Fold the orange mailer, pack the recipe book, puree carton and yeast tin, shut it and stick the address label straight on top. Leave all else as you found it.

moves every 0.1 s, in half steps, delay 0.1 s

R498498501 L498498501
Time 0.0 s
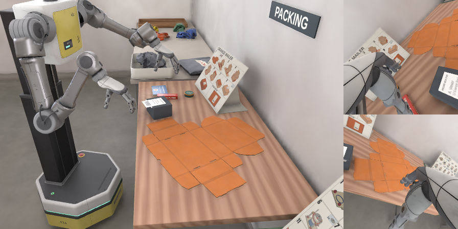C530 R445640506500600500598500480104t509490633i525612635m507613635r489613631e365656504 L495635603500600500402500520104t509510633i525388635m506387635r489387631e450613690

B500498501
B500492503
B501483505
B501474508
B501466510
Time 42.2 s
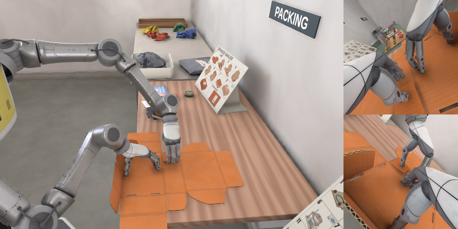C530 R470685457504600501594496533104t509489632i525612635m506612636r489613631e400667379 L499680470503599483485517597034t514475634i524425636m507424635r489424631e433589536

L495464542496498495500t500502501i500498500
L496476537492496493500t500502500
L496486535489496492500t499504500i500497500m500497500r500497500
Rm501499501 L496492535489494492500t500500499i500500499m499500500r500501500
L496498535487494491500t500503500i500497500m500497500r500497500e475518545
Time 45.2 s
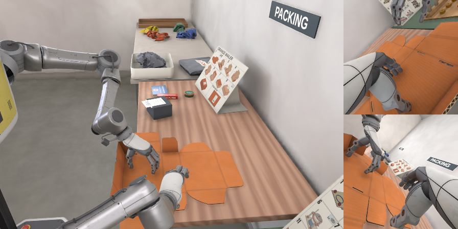C530 R505667411529582549514445582082t511502633i524600635m506600635r489601631e409636330 L471682453502600499402503519082t511498634i525400636m507400635r488400632e428605543

L498516501t499509499i500494500m500491500r500491500
Li500495499m500492500
Lt499507498m500493500
Lt499508498m500493500
Lt499508497m500493500
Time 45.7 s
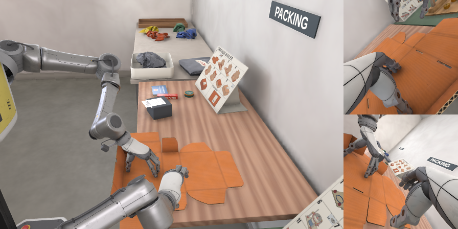C530 R505667411530582549515445582082t511502633i524600635m506600635r489601631e409636330 L471684452502600500401502516100t509506634i525388635m506390635r488387632e428607540

Lt499509497
hold
R498496505 Lt499510497
hold
Lt499510496
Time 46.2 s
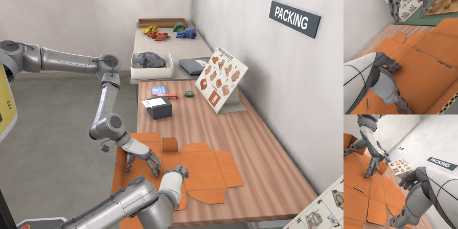C530 R505666411530582549515445582082t511502633i524600635m506600635r489601631e409636330 L471684452503600500401503516104t509507634i525387635m506386635r488387632e428608540

Lt499511496m500498500
hold
R498508501 L495508504501500497500
R498522501 L494504505501502488500t500497501m500501500
R496534502 L491500504501502479500t501496501m500501500e493518503
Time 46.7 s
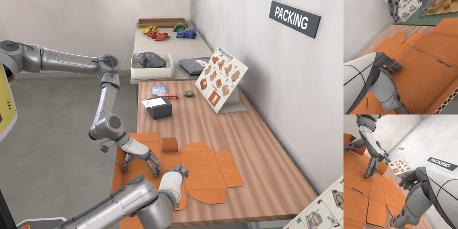C530 R505667411530582549515445583082t511502633i524600635m506600635r489601631e409636330 L471685452504600500401504515104t508516631i525387635m507384635r488387632e428608540

R496536502 L488500503502502472500t501494502m500502500e492524502
R496528506502502499500 L488500503502502471500t501494502m500503501e491530495
R498516514504502498500 L490500502502502471500t501492503m500503501
R498510523506500499500 L493502503502500477500t501491503m500503501
R498510534510500498500 Lt501490503
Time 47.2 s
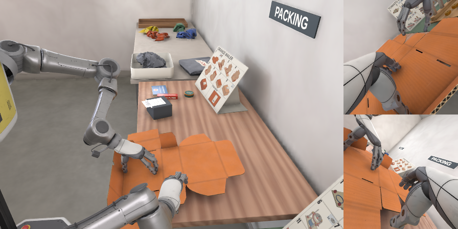C530 R505675413531581550515444581082t511502633i524600635m506600635r489601631e408641334 L469683452527596502405527516104t508514632i525387635m507386635r488387632e426615540

R498510534510500498500 Lt501490503m500503500
R498508529508500498500 L502504504499502498500t502489503
R500502518t500501500i500499500m500498500r500499500 L502506504499502503500t502488503
R499500512 L504506503498502510500t502488503
R498496505t500502501i500497501m500497500r500496500 L508508503498500519500t502487503m500503501
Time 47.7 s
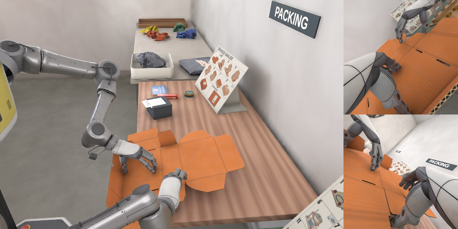C530 R505677419531577555514439578082t511501633i524599635m506600635r489600631e408645338 L469683452529596502405528517104t508512632i525387635m507387635r488387632e426615540

R496496506496498500500t500506501m500499500r500494500 L512510503498500528500e508474503
R496494506493498499500t501513501i500494501m500499500r500494500 L512514503497500530500t502488503e510470502
R496494506493498499500t501520500i500491500m500497500 L511516504496500529500t502489503
R496496506496498500500t501516500 L506520504497500521500t501489503
R496494506496498500500t500515499i500493500m500496500 L504524503500502513500t501490502
